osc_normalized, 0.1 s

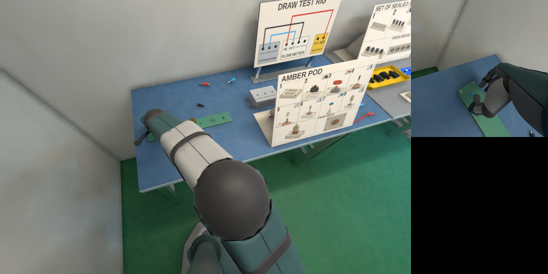R -78 665 21, -1 1 -100, -18 98 1, 12, tips 18 28 107, 17 66 108, 7 44 74. Base. Head 64 60. Camera -31 232 625, 22 44 -87, 90 -44 0

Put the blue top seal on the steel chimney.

[-0.001, 0.002, -0.033, 0.000, 0.000, 0.000, 0.75, 0.000, 0.000, 0.000, 0.000, 0.000, 0.000, 0.000, 0.000, 0.000, 0.000, 0.000, 0.000, 0.000, 0.000]
